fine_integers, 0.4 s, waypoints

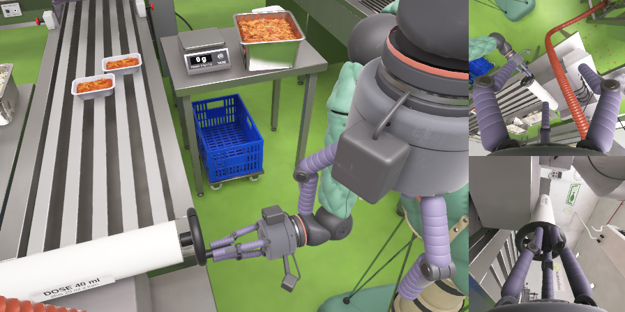R 655 16 1052, 99 11 1, -8 65 76, 16. L 527 218 1385, 0 0 -100, 0 100 0, 102. Camera 667 369 1641, -10 -71 -69, -99 17 -3
65476,1592,105179,5940,14999,7599,1563,52749,21808,138527,-1,-31409,6,10200

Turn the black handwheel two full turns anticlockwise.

66160,-2284,99556,6028,15051,7700,863,52855,21878,138488,-11,-31407,6,10200
